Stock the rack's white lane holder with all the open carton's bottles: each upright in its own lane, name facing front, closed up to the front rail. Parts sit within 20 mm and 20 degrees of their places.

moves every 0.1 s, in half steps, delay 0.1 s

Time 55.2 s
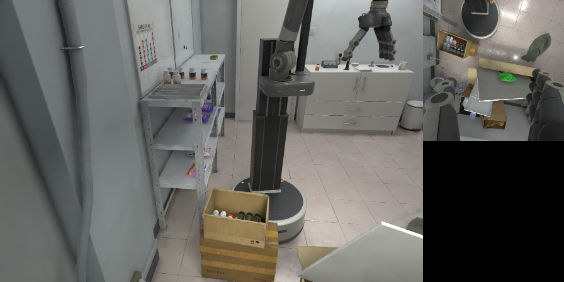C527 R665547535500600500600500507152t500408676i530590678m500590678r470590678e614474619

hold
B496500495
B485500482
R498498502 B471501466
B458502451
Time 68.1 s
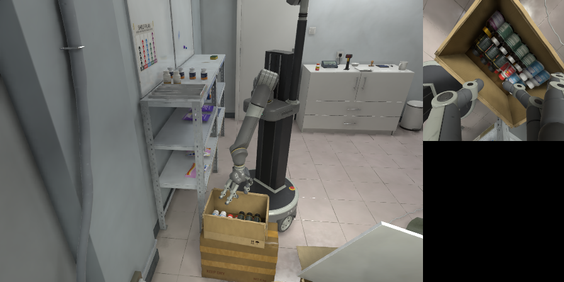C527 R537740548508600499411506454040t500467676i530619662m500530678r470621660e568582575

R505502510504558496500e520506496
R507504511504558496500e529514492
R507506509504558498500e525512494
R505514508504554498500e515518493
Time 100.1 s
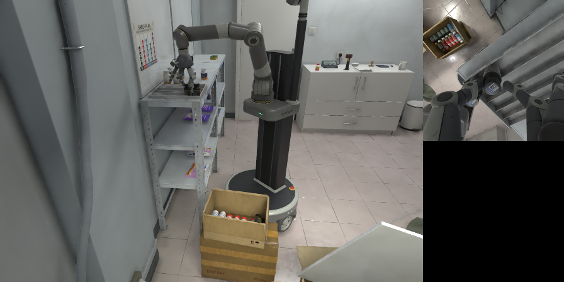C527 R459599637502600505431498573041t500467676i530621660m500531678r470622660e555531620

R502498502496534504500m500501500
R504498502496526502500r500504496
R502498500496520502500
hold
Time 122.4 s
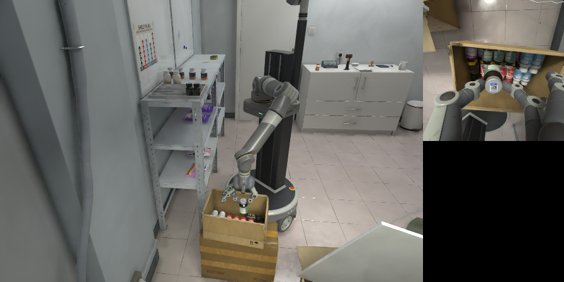C527 R537732526501600503402500520031t500472676i530611667m500526678r470614666e593597571

hold
R500500500500500500500
R500498500
hold
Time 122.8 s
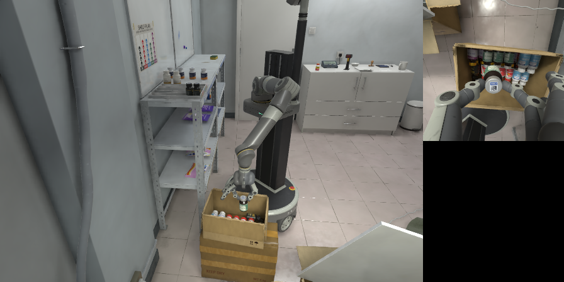C527 R537729526500600500402500520031t500472676i530611667m500526678r470614666e594593572

hold
hold
hold
hold
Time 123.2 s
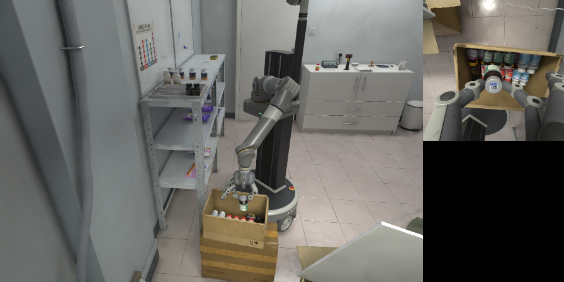C527 R537729526500600499402500520031t500472676i530611667m500526678r470614666e594593572

hold
R500496502500498500500
R495476512500490500500t500506498i500498502m500491497r500499500
R488448523502482500500t500508498i500494504m500487496r500496503
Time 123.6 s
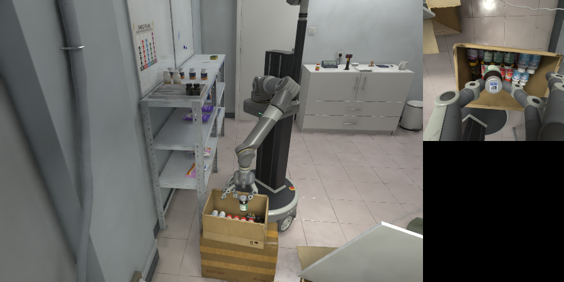C527 R537728526500600500402500520031t500472676i530611667m500526678r470614666e594593572

R479420536502472500500i500492505r500493504
R474402544502462500500t500508498i500492505r500492505
R474390550502458500500i500492504r500493504e489402539
R472386554504458498500i500493503r500492504e488404545
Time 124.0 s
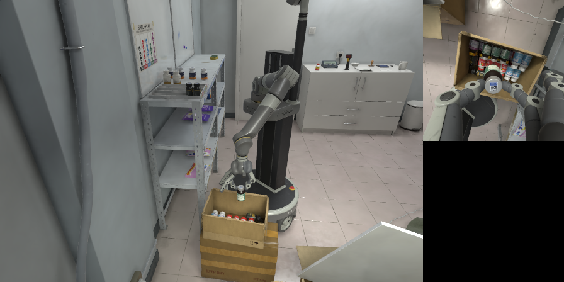C527 R533713533500600500400500499030t500472676i530604672m500526678r470607670e592576577

R472384554504456498500e484406551
R470384554504456498500i500496502r500494503
R470384554504456498500r500494503
R472384554506456498500
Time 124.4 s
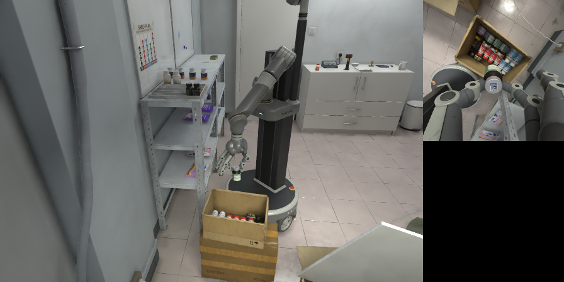C527 R527688544500600500406500466030t500472676i530597675m500526678r470599674e589555588

R472382554506458498500
R472382554504462498500e490432575
R474384554504468498500e492438578
R476386554506472498500e489444581
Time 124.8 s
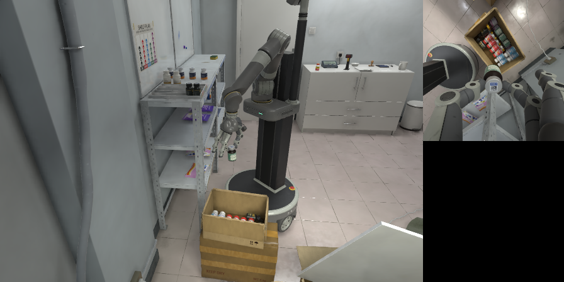C527 R521662556500600502421501439030t500472676i530595676m500526678r470595676e585537606

R476384554506474498500e487448583
R475382556506476498500e487454585
R475384556504476498500e485460585
R476384554504476498500
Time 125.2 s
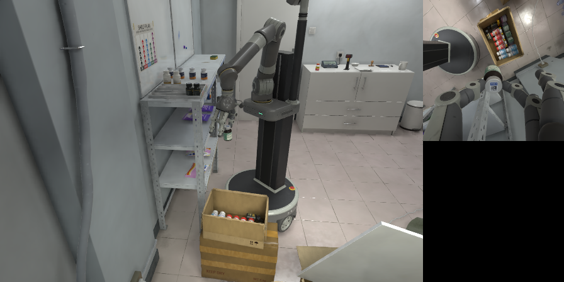C527 R516637568500600504435503424030t500472676i530595676m500526678r470595676e582525625

R473386556506478498500
R469388560506478498500
R465392565504478498500
R458398573504480498500
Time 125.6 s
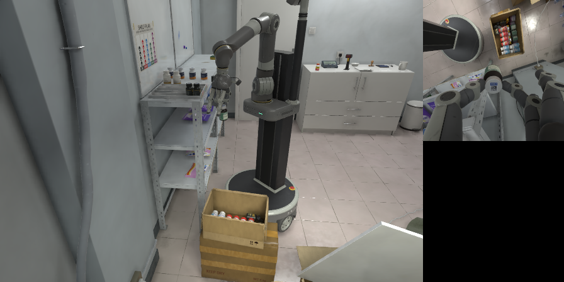C527 R510612581500600505450504414030t500472676i530595676m500526678r470595676e578518645

R454404579506480498500
R450410578506480498500
R447414582506480498500
R447416586504480498500
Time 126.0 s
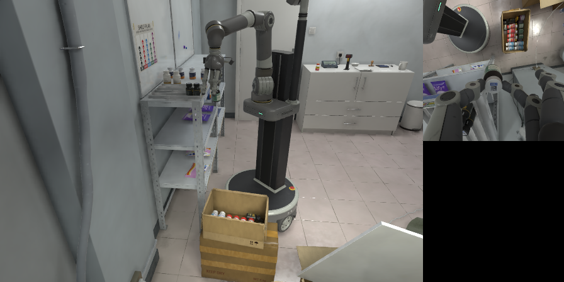C527 R501591597499600507464506407030t500472676i530595676m500526678r470595676e574516659

R447420590504482498500
R446428594506482498500
R450444602506480496500
R455462613504480496500
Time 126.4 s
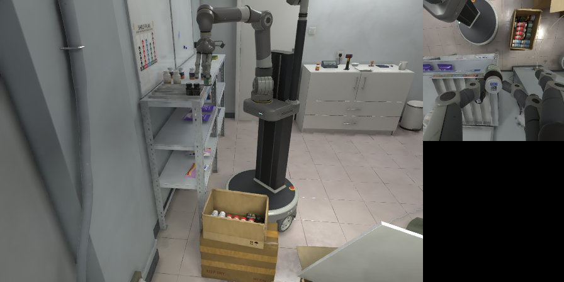C527 R489574617499600508479508403030t500472676i530595676m500526678r470595676e573516664

R458482621504482498500e493500534
R464498626504484498500e495502544
R470516622504482498500
R476532620504482498500
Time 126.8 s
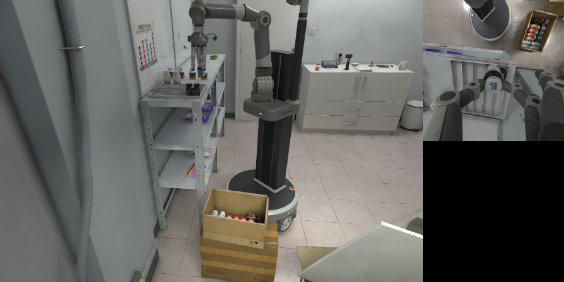C527 R480570643500600510493510401030t500472676i530595676m500526678r470595676e571516671

R487548609504482498500e510504549
R497556594504484500500e520502530
R505552567502488500500e523500516
R508540545502492500500e517500511
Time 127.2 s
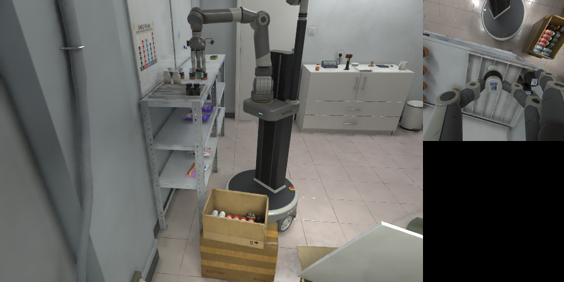C527 R477579667500599512507512401030t500472676i530595676m500526678r470595676e573517680

R504520522502494500500e509500507
hold
R500500498
hold
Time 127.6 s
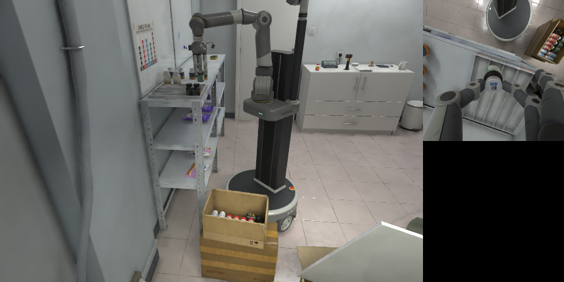C527 R478585673499599512512512401030t500472676i530595676m500526678r470595676e576517682

hold
R498514500e499498482
R498528500500502498500e497496468
R498532498e496496474
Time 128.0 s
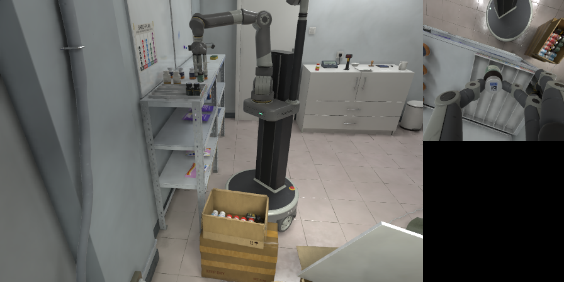C527 R478586673499599512512512401030t500472676i530595676m500526678r470595676e576517680

R498530500e497498488
R500524502e498500496
R502518500e498500500
R501516492e498500498
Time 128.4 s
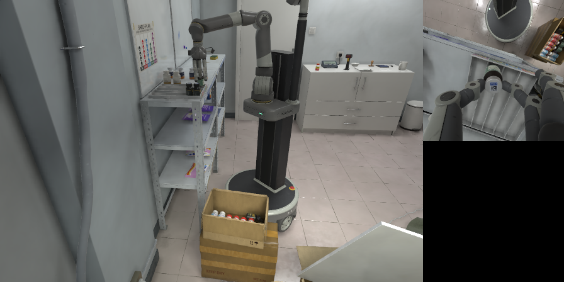C527 R477593673501599513511513401030t500472676i530595676m500526678r470595676e575516676

R499514488498500500500e496500496
R500514496494500502500
R504516506486500503500
R506516521478500502500e514504531
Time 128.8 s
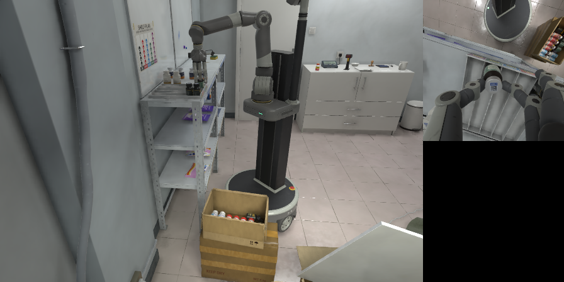C527 R477596672500599511511511401030t500472676i530595676m500526678r470595676e575516676

R506514527474500504500e516502525
R505510518480500502500e513502515
R503504510490500501500e508500505
Re504500498
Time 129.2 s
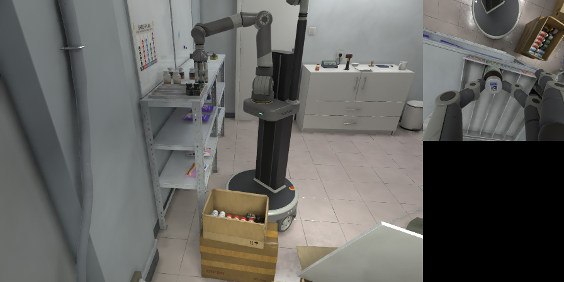C527 R478599675499600496511496401030t500472676i530595676m500526678r470595676e577517681

R500500500
hold
hold
hold
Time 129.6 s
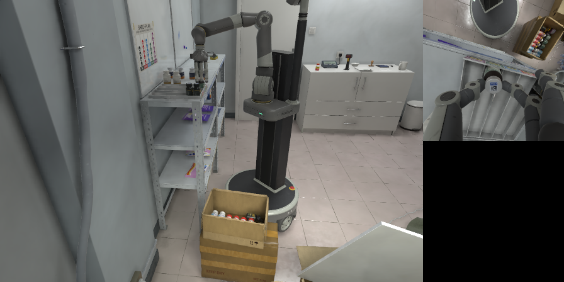C527 R479600676498600493511494401030t500472676i530595676m500526678r470595676e578517681

Rt500506498m500490497
Rt500502499m500497499
Rt500499500m500501500
Rt500498500m500502500
Rt500497500m500503500
Rt500496500m500503500
Rt500497500
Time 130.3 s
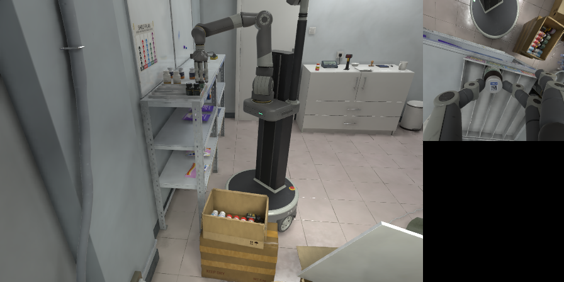C527 R479600676498600493511494401036t500470676i530595676m500529678r470595676e578517681

Ri500510495r500510495
R500496500i500519490r500517491
R500472500i500523486r500520488e505498492
R500446496r500516489e507498491
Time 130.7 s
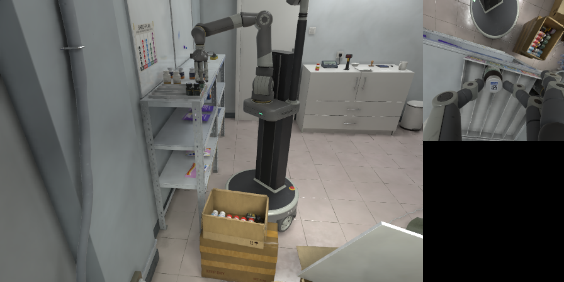C527 R479599676499600493511494401040t500467676i530609670m500530678r470607670e578517681

R500438474500506500500r500512490
R496446444498512500500i500505496r500509492
R495470407496520500500i500505496r500506495
R498492377496524500500i500505496r500504497
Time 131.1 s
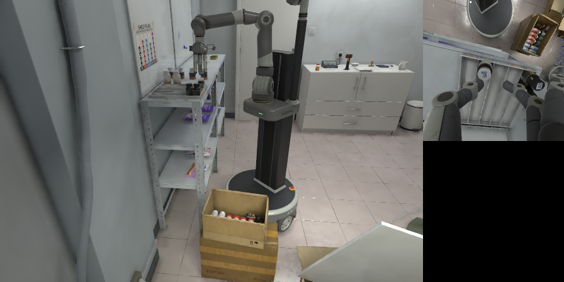C527 R478586668497600493504493400040t500467676i530619662m500530678r470621659e579517680

R507504366496528502500i500505496
R519504367494528502500
R532502372492528501500
R542502373492528501500i500502498
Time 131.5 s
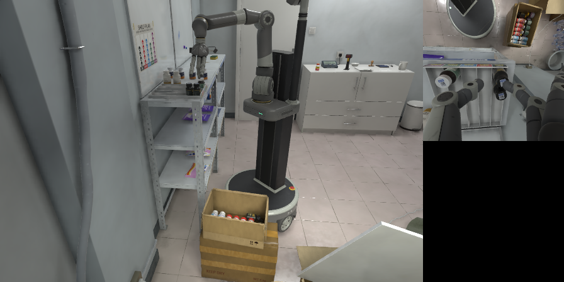C527 R481587639495599490483490402040t500467676i530623659m500530678r470625657e578516676

R552504376492528501500
R558506380492528501500
R565520387492528499500i500503497
R571538395490528499500
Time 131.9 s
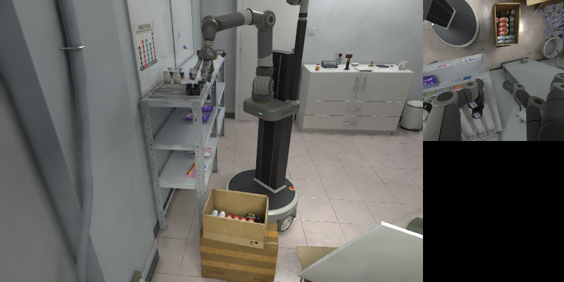C527 R492588612492599487462485409040t500467676i530622659m500530678r470624657e579516676

R572560407490528499500
R569576417490528499500
R560592427490528499500
R554604432490528499500
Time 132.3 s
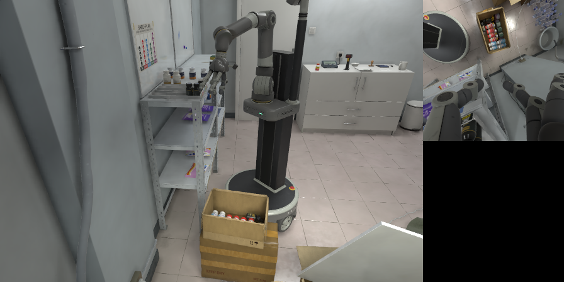C527 R507602592489598484443481420040t500467676i530622659m500530678r470624657e580516675

R543610439490526499500
R537614443490526497500
R531620444488528497500
R528620446488528499500
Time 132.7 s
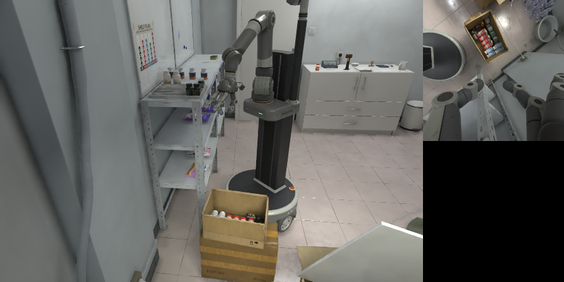C527 R516627578487597481427478435040t500467676i530622659m500530678r470624657e578516665

R528620446490526499500
R526618446490526499500
R528620446488526497500e485526392
R528618446488526497500
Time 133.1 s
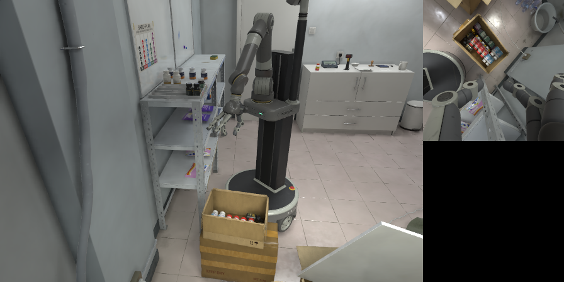C527 R522653566484596478415476453040t500467676i530622659m500530678r470624657e572518646

R528618448488526499500
R528620448488526499500
R530620448488524497500
R530618446490522497500
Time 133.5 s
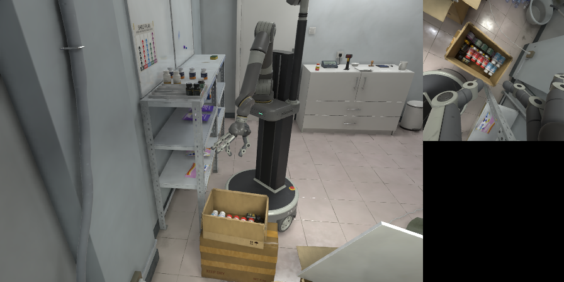C527 R528676556482595475408475470040t500467676i530622659m500530678r470624657e570528619

R530618448490522497500
R530618446488522499500
R530620448488524499500
R530620448488522497500
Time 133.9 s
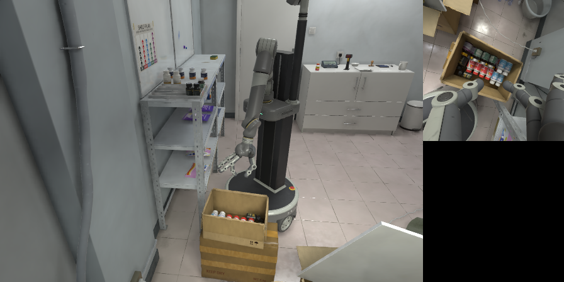C527 R536705542479594472403476491040t500467676i530622659m500530678r470624657e569546596

R528618448488522497500
R526616452490522497500
R521614464492516497500
R514608475494510500500
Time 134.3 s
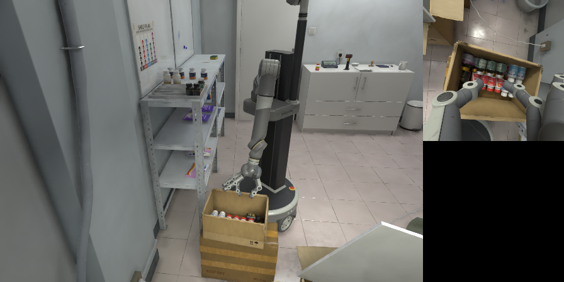C527 R542731531477593470403479509040t500467676i530622659m500530678r470624657e571570580

R503600488
R502594496496500500500
R498592500
R498588502
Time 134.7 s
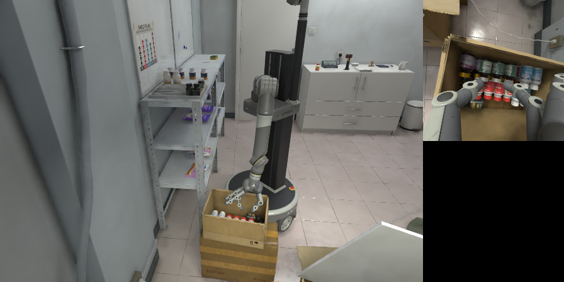C527 R544753528477592469403480513040t500467676i530622659m500530678r470624657e569591572

R510574499
R518554495e523554492
R512528497e520528496
Re506510498
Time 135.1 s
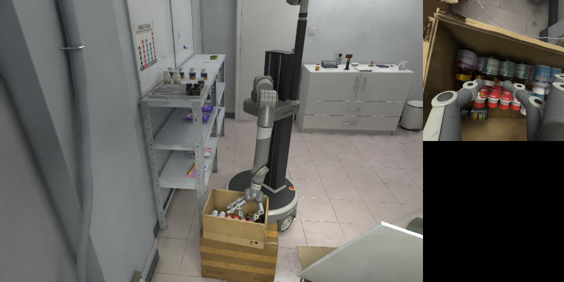C527 R546767528477592468403480512040t500467676i530622659m500530678r470624657e569606570

hold
hold
R500522502
R498542502
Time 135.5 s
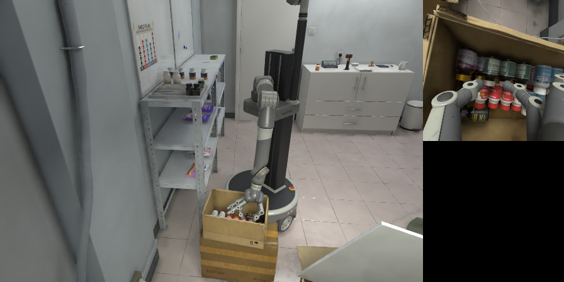C527 R546768528477592468403480512040t500467676i530622659m500530678r470624657e570608570

R500548502
R500542500
R500534502
R500524500
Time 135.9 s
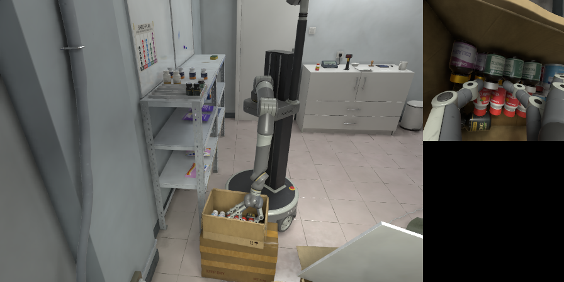C527 R546777528477592468403480512040t500467676i530622659m500530678r470624657e570617570

R500520500
R500516500
R500512502
R498504500
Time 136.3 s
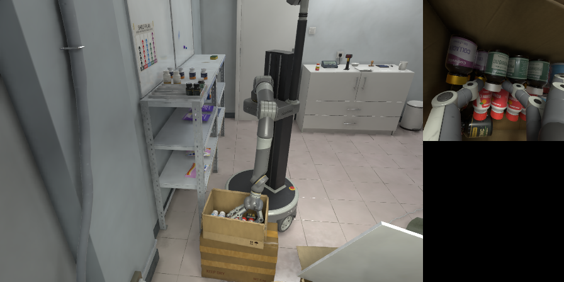C527 R546782528477592468403480512038t500467676i530622659m500528678r470624657e570622570

Rm500503501
hold
Rt500505500i500502498m500498501
Rm500496501
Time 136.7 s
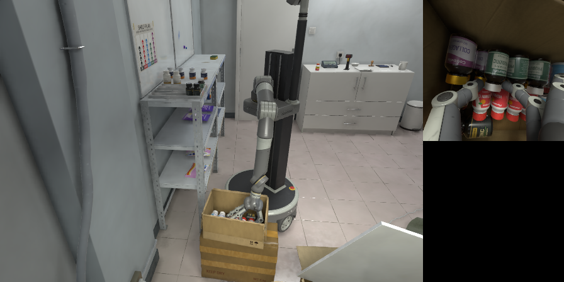C527 R546782528477592468403480512038t500467676i530622659m500528678r470624657e570622570

Rt500505500m500496500
Rt500501499m500498499
R500498500t500503499i500501499m500496498r500496504
R500480498504500498500i500499501r500493506
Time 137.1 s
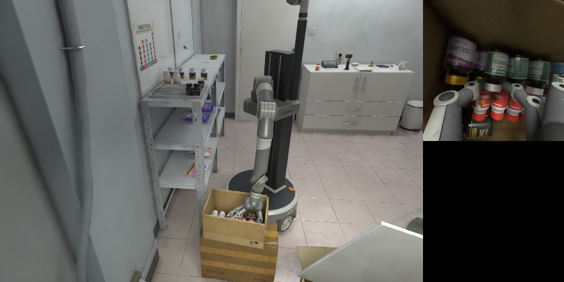C527 R546782528477592468403480512033t500470676i530621660m500526678r470624657e570622570

R498462496510500495500t500504499i500498502m500495499r500493506
R496460494519502489500i500498502
R496468494525502486500r500496503
R497470490529500484500
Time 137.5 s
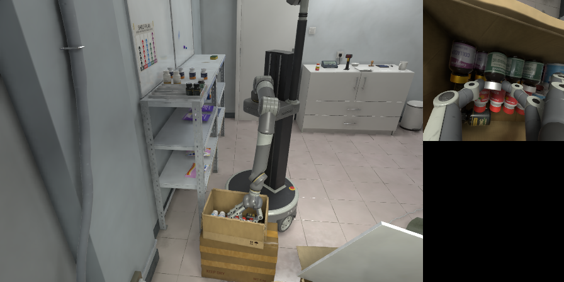C527 R546776528482596478402484511032t500470676i530618663m500526678r470618663e572616569

R497468488531500484500i500499501r500496502
R497468488531500484500r500497502
R497462490529502484500r500496503
R497440490521500490500
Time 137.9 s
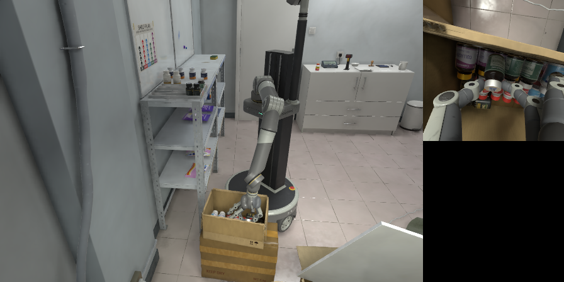C527 R545769525493600499401493509032t500470676i530616664m500526678r470613666e577615569

R495416488510500495500
R497400490502500496500
R498398494498500496500
R498396498496500498500
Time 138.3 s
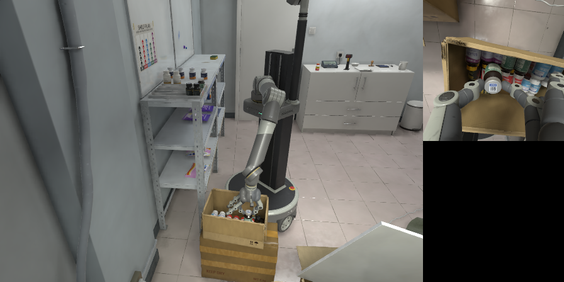C527 R545750523498600505400497509032t500470676i530617664m500525678r470611668e577604569

R500400500494500498500
R500416502494500496500
R500440502
R500468500500500498500
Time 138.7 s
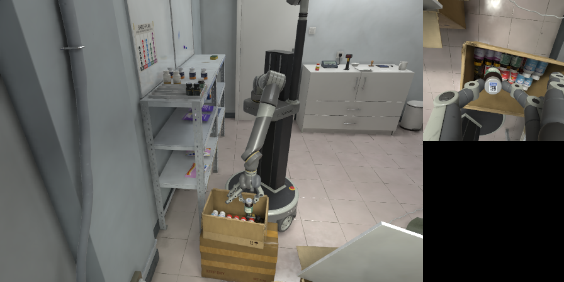C527 R545731523500600500400500509032t500470676i530617664m500525678r470611668e577584573

R502490500500500500500
hold
hold
hold
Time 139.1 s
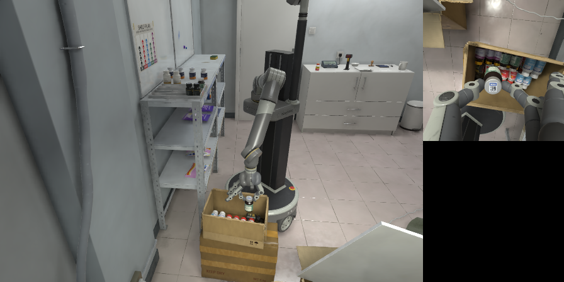C527 R545728523500600500400500509032t500470676i530617664m500525678r470611668e577581574

R491474511500494500500t500505499m500494498
R484446525502488500500t500508498i500498501m500489497r500498501
R475418538502482498500i500495503m500488496r500495503
R470404546502478498500t500508498i500494504r500494504
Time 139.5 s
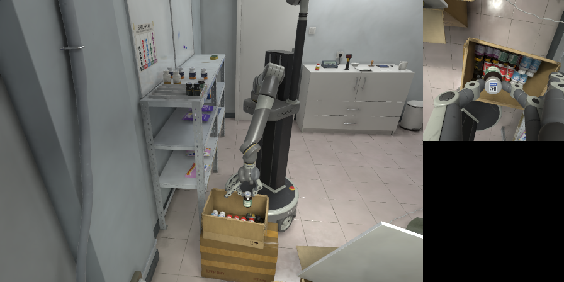C527 R543721527500600501400500503030t500471676i530615665m500525678r470609669e576575577

R466392551504474498500i500492505m500488496r500492504
R465388555504472498500i500492505r500494503
R465386555504474498500i500492505r500495502e493416564
R466386553506474498500i500492504r500494503
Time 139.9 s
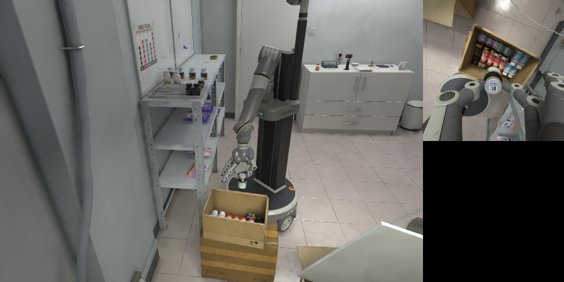C527 R535697538501600501401501483030t500471676i530606671m500525678r470601673e571555588

R466386553506472498500
R463386555506474498500i500495502r500495502
R465386555504474496500i500495502
R467386556504472496500
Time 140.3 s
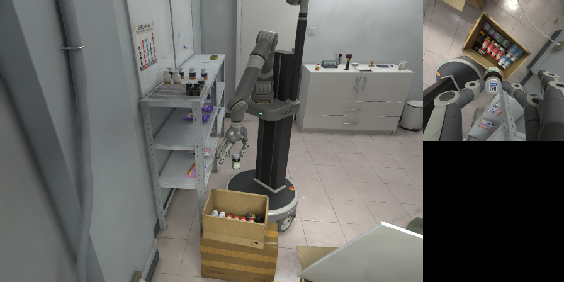C527 R528672550501600504407502464030t500471676i530598674m500525678r470595676e570538604

R467386558506472498500
R469386556506474498500
R469386558506474496500
R469386558506474496500
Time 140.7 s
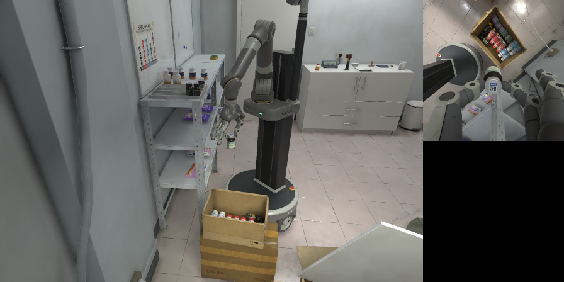C527 R521647563501600506416504445030t500471676i530595676m500525678r470594676e570526623

R469386558504474496500
R471386558504472496500
R469386558506472496500
R467390560506474496500
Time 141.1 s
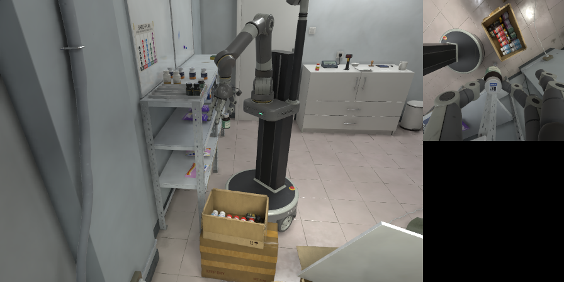C527 R515622576502600508430507429030t500471676i530595676m500525678r470594676e571519641

R461394565504474496500
R454400571504472496500
R450404576506474496500
R446410578506474496500
